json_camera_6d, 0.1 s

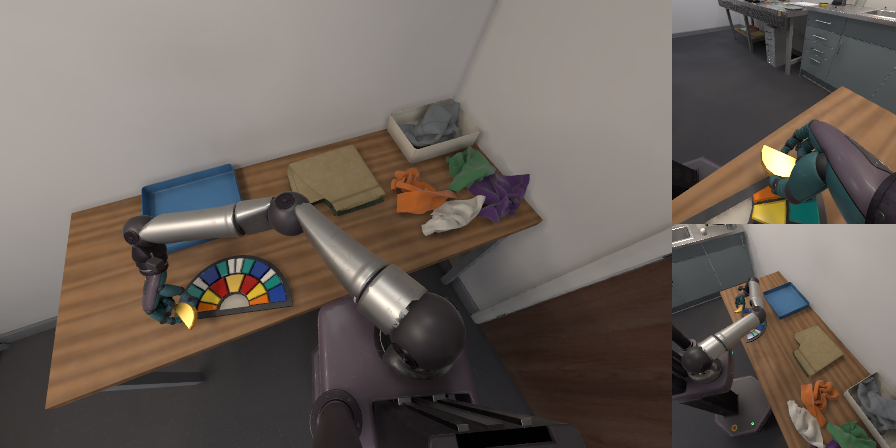R -402 232 704, 49 60 63, -59 76 -27, 22, tips 15 21 124, 15 72 125, 6 45 63, -10 42 56, -22 42 51. Base. Camera 803, 0 -49 -87
{"arm": {"position": [-0.402, 0.232, 0.704], "rotation": [0.642, 0.237, -0.729, -0.587, 0.763, -0.269], "gripper": 0.022, "thumb": [0.015, 0.021, 0.124], "index": [0.015, 0.072, 0.125], "middle": [0.006, 0.045, 0.063], "ring": [-0.010, 0.042, 0.056], "little": [-0.022, 0.042, 0.051]}, "base": [0.000, 0.000, 0.000]}

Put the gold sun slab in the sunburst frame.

{"arm": {"position": [-0.356, 0.215, 0.715], "rotation": [0.813, -0.027, -0.582, -0.202, 0.924, -0.325], "gripper": 0.007, "thumb": [0.016, 0.035, 0.121], "index": [0.017, 0.059, 0.122], "middle": [0.006, 0.045, 0.063], "ring": [-0.011, 0.043, 0.056], "little": [-0.022, 0.042, 0.051]}, "base": [0.000, 0.000, 0.000]}
